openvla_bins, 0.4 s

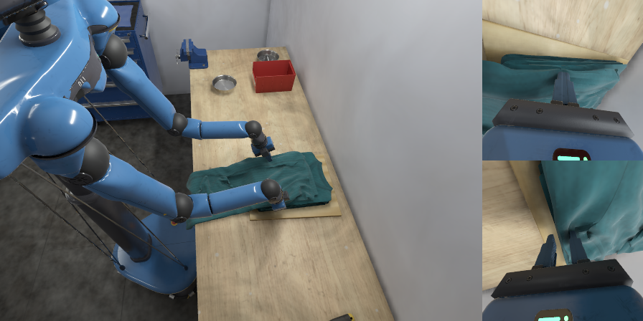R 173 183 1155, 32 35 88, -16 -89 42, 28. L 135 -12 1293, 38 52 76, 91 -36 -21, 0. Base. Camera 1991, 3 -58 -81

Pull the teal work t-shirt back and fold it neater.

129 128 126 128 128 128 77 128 128 128 128 128 128 0 128 128 128
